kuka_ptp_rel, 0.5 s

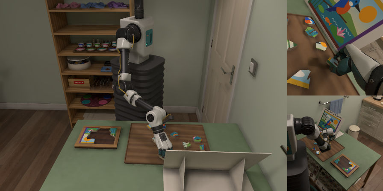R joints 11 26 71 8 -48 29, 483 -484 31, 1 -1 -100, 87 -49 2, 16, tips 15 25 124, 15 68 126, 7 44 69, -10 40 61, -21 40 55. Torso joints 445. Base. Camera 887 -1296 898, -49 73 -48, 83 55 -1

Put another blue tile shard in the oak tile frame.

PTP_REL {A1 -4.42, A2 2.59, A3 9.58, A4 -2.48, A5 -7.42, A6 9.67}
GRIP(1.0)
SET_middle({middle_x 0.0, middle_y 0.0, middle_z -1.2})
